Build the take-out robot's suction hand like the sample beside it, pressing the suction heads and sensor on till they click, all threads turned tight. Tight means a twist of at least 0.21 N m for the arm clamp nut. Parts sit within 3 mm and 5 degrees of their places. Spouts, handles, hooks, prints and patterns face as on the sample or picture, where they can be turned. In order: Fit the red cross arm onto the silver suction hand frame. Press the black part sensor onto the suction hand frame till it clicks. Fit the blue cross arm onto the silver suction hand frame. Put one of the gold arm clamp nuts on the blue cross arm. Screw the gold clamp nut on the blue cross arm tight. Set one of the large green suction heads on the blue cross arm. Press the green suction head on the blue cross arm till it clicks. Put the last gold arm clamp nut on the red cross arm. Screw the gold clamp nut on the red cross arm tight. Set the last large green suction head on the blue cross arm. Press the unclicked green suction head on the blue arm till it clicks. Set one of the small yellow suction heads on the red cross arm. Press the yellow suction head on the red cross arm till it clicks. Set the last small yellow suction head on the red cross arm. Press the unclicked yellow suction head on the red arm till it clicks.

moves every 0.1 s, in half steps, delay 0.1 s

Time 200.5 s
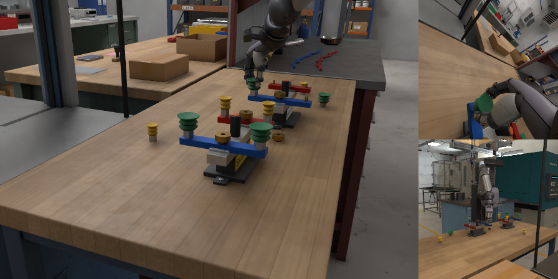C521 R530548485500600500468500595030t514518604i520561605m505560605r492536546e576453423

R499498496t501500500i500499500m500499500r500499501
Rt500499500i500502500m500502500
Rt500497500i500503500m500503500
Rt500496500i500504500m500504500
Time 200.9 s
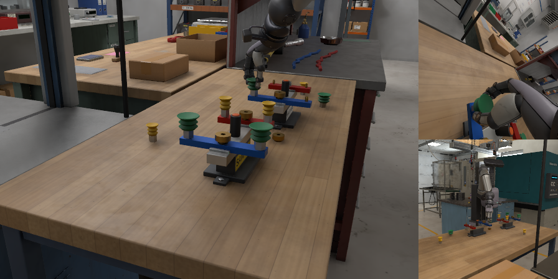C521 R529548485500600500468500595034t514516605i520563606m505563606r492535547e576453423

R502498498t500494500i500506500m500507500r500500502
Rt499495500i500504500r500499505
Rt499497500m500503500
Rt499499500r500499505
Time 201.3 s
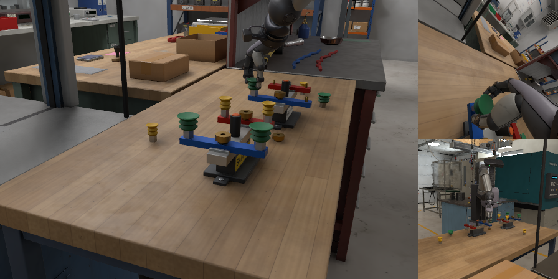C521 R529548485500600500468500595045t514511605i520568606m505569606r492534550e576453423

Rr500500504
R500496498t499497500i500504500m500503500
R500488498500504500500t499488500i500512500m500512500
R500476498500510500500t500481499i500517500m500520500
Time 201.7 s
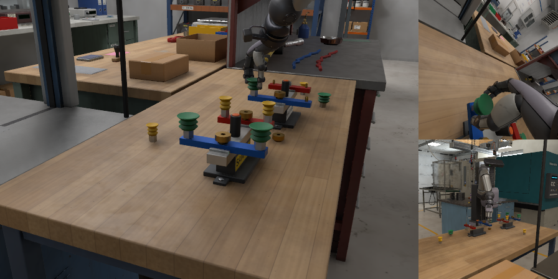C521 R530548485500600500468500595052t513507605i520572606m505572606r492534555e576453423

R501466496500522500500t500482498i500515499m500518499
R501460492500532500500i500511498
R504458487500540500500
R505460481500546500500m500501500e484484464
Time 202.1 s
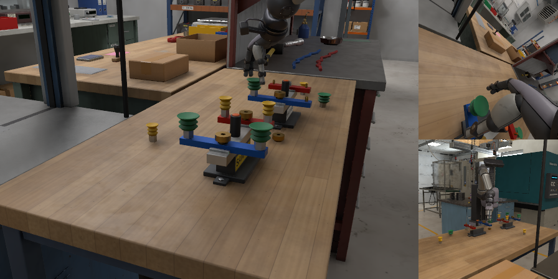C521 R530543485500600500480500598080t513490603i520588605m505589605r492534555e578451421

R507466472500548500500
R510472464502550500500
R511482458500548500500
R513490455500548500500
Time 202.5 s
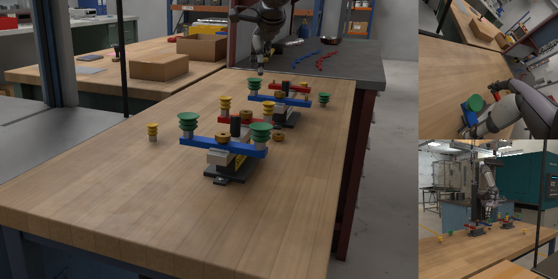C521 R531537480499600500509500600080t513489603i520589604m505590605r492534555e574449414

R513498455500548500500
R513504455500550498500
R513508455500550498500
R512510453500550500500e467504471
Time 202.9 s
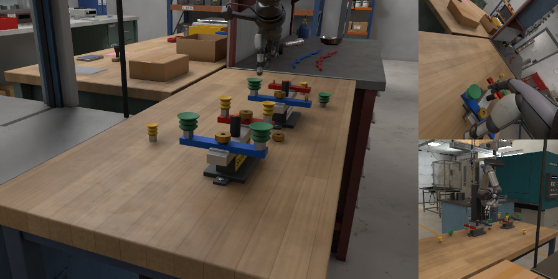C521 R533538473500600500536500593080t513489603i520589604m505590605r492534555e570448409

R513512455500548500500e467504473
R513512455500548500500e468506477
R513514455500548500500
R513516457500548500500
